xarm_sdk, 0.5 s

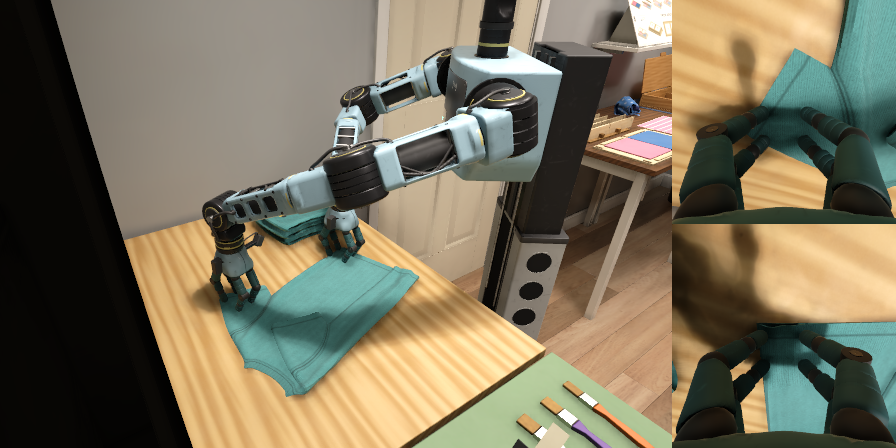R 360 20 16, 0 0 -100, -83 56 0, 32, tips 19 -24 131, 19 24 131, -19 24 131, -19 -24 131. L 586 219 17, 0 0 -100, -83 56 0, 32, tips 18 24 131, 19 -24 131, -19 -24 131, -19 24 131. Base. Camera 323 979 651, 5 -87 -50, -100 -5 0
right.set_servo_cartesian([360.1, 20.5, 15.8, 179.8, 0.1, -124.3])
right.set_gripper_position(242)
right.move_thumb(18.9, -24.4, 131.0)
right.move_index(18.6, 23.6, 130.8)
right.move_middle(-18.6, 23.8, 130.7)
right.move_ring(-18.6, -24.2, 131.2)
left.set_servo_cartesian([586.1, 218.9, 16.5, 179.9, 0.0, -124.2])
left.set_gripper_position(242)
left.move_thumb(18.2, 24.3, 131.5)
left.move_index(18.6, -23.7, 131.1)
left.move_middle(-18.6, -23.9, 131.1)
left.move_ring(-18.6, 24.0, 131.1)
base.move(0.0, 0.0, 0.0)

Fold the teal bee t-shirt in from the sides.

right.set_servo_cartesian([360.2, 20.1, 13.1, 179.8, 0.0, -124.3])
right.set_gripper_position(168)
right.move_thumb(18.1, -18.8, 131.0)
right.move_index(18.6, 19.6, 131.3)
right.move_middle(-18.6, 19.2, 131.4)
right.move_ring(-18.6, -19.2, 131.1)
left.set_servo_cartesian([586.2, 219.1, 13.5, 179.9, 0.0, -124.2])
left.set_gripper_position(175)
left.move_thumb(19.1, 20.2, 131.5)
left.move_index(18.6, -18.9, 131.0)
left.move_middle(-18.6, -19.1, 131.1)
left.move_ring(-18.6, 18.8, 131.0)
base.move(0.0, -0.1, 0.0)
